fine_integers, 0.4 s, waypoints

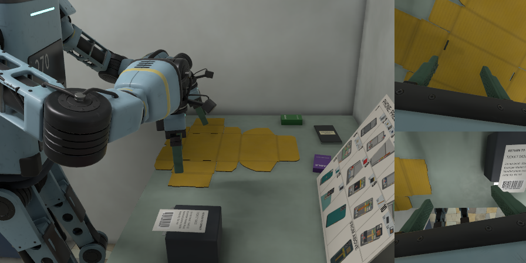R 402 -157 163, 0 0 -100, 0 -100 0, 110. L 492 268 91, 35 0 -94, 1 -100 0, 80. Base. Camera 429 -948 577, 3 91 -41, 100 -6 -6
40220,-15713,16258,-31406,-5,11,11000,49201,26790,9106,30901,129,5608,8000,0,0,0

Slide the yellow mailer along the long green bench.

40219,-15705,16233,-31405,-6,18,11000,49280,26742,6464,30902,136,5600,8000,-6,7,0
